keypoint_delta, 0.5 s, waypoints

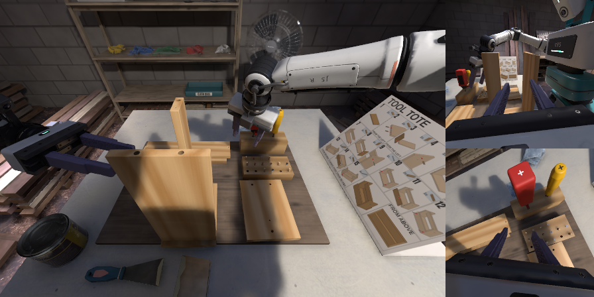R 80 370 454, -1 93 37, 86 19 -47, 66. L -209 247 235, 98 12 -18, -16 -16 -97, 56. Base. Head 0 43. Camera 528, 0 68 73, 100 0 0

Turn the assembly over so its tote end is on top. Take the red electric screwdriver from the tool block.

R533506485497451554519433614 L492517439508494519499483509 B500500500 E501500
